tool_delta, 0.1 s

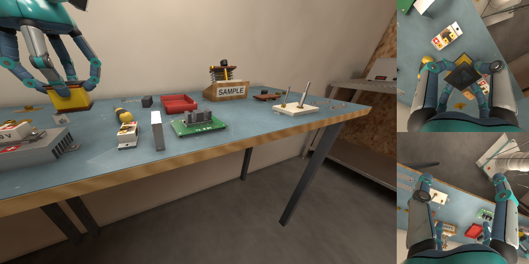R 318 -113 261, 0 100 0, -100 0 -3, 126, tips 0 -73 123, 72 0 123, 0 72 123, -72 0 123. L -218 37 231, 0 100 1, 47 1 -88, 44, tips 0 28 122, 25 0 121, 0 -29 122, -25 0 121. Base. Head -2 28. Camera 157, 0 47 88, 100 0 0

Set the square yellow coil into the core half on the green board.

R500500500500500500500 L554504499500500502485t500466478i460500469m500547463r540500469 B500500500 E499500
